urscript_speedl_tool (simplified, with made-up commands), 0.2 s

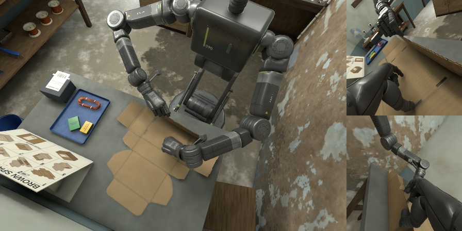R -12 828 379, 31 87 -38, 55 -49 -67, 26, tips 9 19 105, 16 77 108, 6 44 74, -10 40 66, -22 39 60. L 29 884 221, -2 100 -1, 74 1 -67, 53, tips 13 0 124, 12 -92 125, 6 -43 69, -10 -41 61, -21 -40 55. Base. Camera 900, 4 91 41, 100 -4 0

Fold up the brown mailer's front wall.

right: speedl(in_tool([0.093, -0.094, -0.054, -0.21, 0.20, -0.33]), a=5)
right: rq_move(181)
right: set_thumb([0.020, -0.004, 0.004])
right: set_index([0.000, 0.000, 0.000])
right: set_middle([0.000, 0.000, 0.000])
right: set_ring([0.000, 0.000, 0.000])
right: set_little([0.000, 0.000, 0.000])
left: speedl(in_tool([0.000, 0.000, 0.000, 0.00, 0.00, 0.00]), a=5)
left: rq_move(153)
left: set_thumb([0.000, -0.012, 0.000])
left: set_index([0.000, 0.010, 0.001])
left: set_middle([0.000, 0.000, 0.000])
left: set_ring([0.000, 0.000, 0.000])
left: set_little([0.000, 0.000, 0.000])
set_base([0.000, 0.000, 0.00])
